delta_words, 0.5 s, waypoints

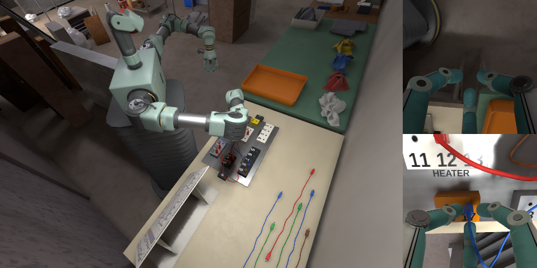R 97 868 673, -3 100 -2, -90 -3 -43, 22, tips 0 -19 146, 17 9 147, -17 10 147. L -10 780 1158, 0 100 -4, -1 4 100, 23, tips 0 20 147, 17 -10 146, -17 -10 146. Base. Camera 947, -8 80 59, 99 10 0

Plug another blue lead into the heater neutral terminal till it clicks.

R up 32 away 1 ccw 1 open 1t500500500i500500500m500500500 L right 0 close 1t500500500i500500500m500500500 B500500500
